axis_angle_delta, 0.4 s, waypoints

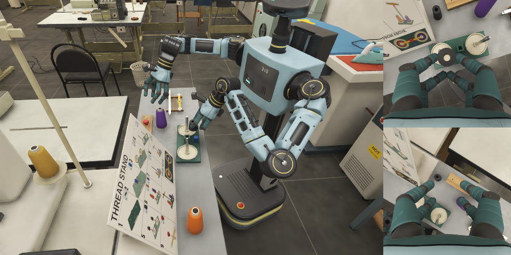R 543 -141 249, 46 9 -88, 20 -98 0, 46, tips 19 -31 131, 19 31 131, -19 31 131, -19 -31 131. L 411 24 179, 36 -29 -89, -63 -77 0, 27, tips 19 21 130, 19 -23 131, -19 -7 126, -19 6 126. Base. Camera 725 631 754, -32 -68 -66, -91 42 1

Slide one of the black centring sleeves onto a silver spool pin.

right position: 0.0 -0.1 0.0; thumb: 0.0 0.0 0.0; index: 0.0 0.0 0.0; middle: 0.0 0.0 0.0
left position: -2.9 -13.5 -2.9; rotation: -0.12 0.01 -0.99 3.9; gripper: 1.2; thumb: 0.0 -1.2 -0.3; index: 0.0 2.1 -0.7; middle: 0.0 0.4 -0.2; ring: 0.0 -0.3 -0.2
base: 0.0 0.0 0.0
